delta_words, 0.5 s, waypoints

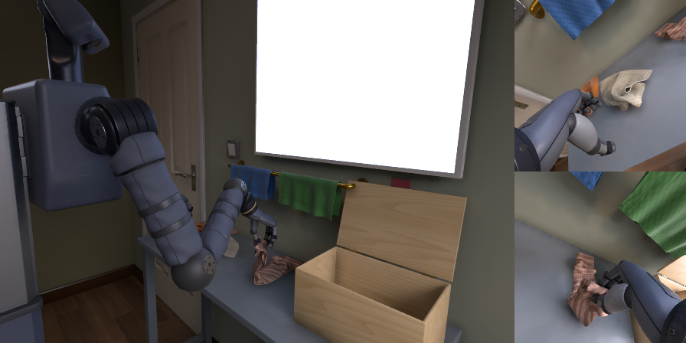R 21 391 934, -1 100 -1, 91 1 42, 2, tips 17 39 124, 21 56 125, 4 56 124, -13 51 122, -28 52 110. L -308 376 1129, 1 100 0, -74 0 -68, 73, tips 15 -3 125, 21 -91 126, 4 -91 125, -12 -92 122, -28 -93 108. Camera 506, 0 15 99, 100 -1 0

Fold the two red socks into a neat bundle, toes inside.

R right 29 down 19 away 22 tipnear 1 ccw 9 tipleft 3 close 2t500519492i499488495m501496499r500500500l500500500 L right 0 open 1t500500500i500500500r500500500l501500500
